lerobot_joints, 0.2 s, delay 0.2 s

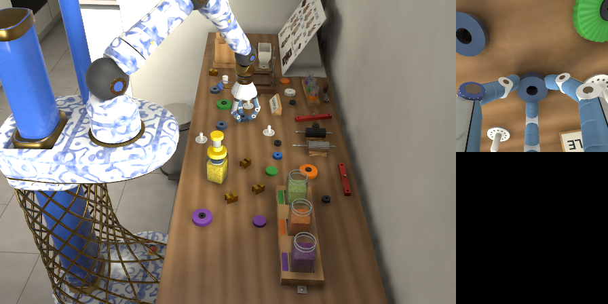R joints -46 56 -3 91 5 33 -9, 425 350 16, 0 0 -100, 65 76 0, 34, tips 0 -25 146, 22 13 146, -21 12 146. Torso joints 580. Base. Camera 415 -1000 943, -3 77 -63, 100 4 1
{"j1.pos": -46.2, "j2.pos": 55.8, "j3.pos": -3.3, "j4.pos": 91.4, "j5.pos": 5.0, "j6.pos": 32.9, "j7.pos": -9.2, "grip.pos": 24, "thumb_x.pos": 0.0, "thumb_y.pos": -25.5, "thumb_z.pos": 146.4, "index_x.pos": 21.8, "index_y.pos": 13.1, "index_z.pos": 146.3, "middle_x.pos": -21.0, "middle_y.pos": 12.1, "middle_z.pos": 146.1, "t1.pos": 579.5, "forward.pos": 0.0, "left.pos": 0.0, "turn_left.pos": 0.0}

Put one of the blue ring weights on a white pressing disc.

{"j1.pos": -43.2, "j2.pos": 50.2, "j3.pos": -2.5, "j4.pos": 92.5, "j5.pos": 3.3, "j6.pos": 37.1, "j7.pos": -13.5, "grip.pos": 13, "thumb_x.pos": 0.0, "thumb_y.pos": -18.3, "thumb_z.pos": 143.3, "index_x.pos": 11.7, "index_y.pos": 7.1, "index_z.pos": 142.3, "middle_x.pos": -10.8, "middle_y.pos": 7.1, "middle_z.pos": 142.0, "t1.pos": 579.6, "forward.pos": 0.0, "left.pos": 0.0, "turn_left.pos": 0.0}
